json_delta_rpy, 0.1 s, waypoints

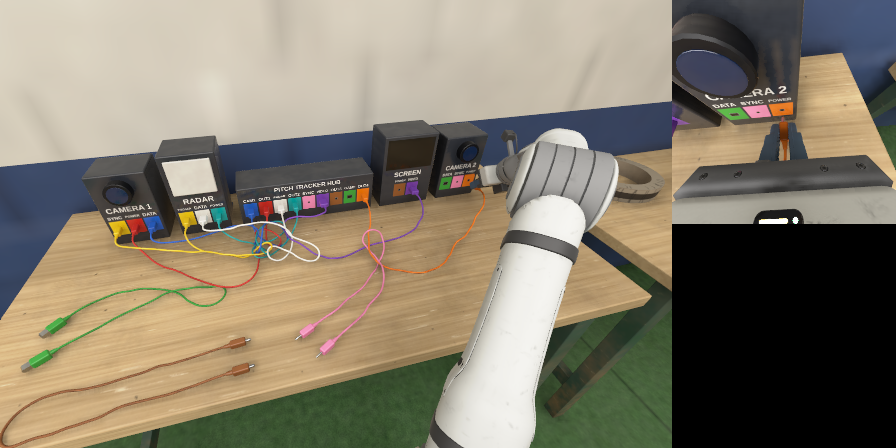R 706 -425 57, 71 3 -70, 4 -100 -1, 12. Base. Head -12 38. Camera 8 133 530, 77 -16 -61, -20 -98 0

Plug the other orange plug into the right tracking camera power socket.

{"arm": {"position": {"x": 11.7, "y": 2.6, "z": 1.4}, "rotation": {"roll": -0.6, "pitch": -0.4, "yaw": 0.5}, "grip": 0.00}, "base": {"forward": -0.1, "left": 0.0, "turn_left": 0.0}, "head": {"pan": 0.9, "tilt": 0.4}}
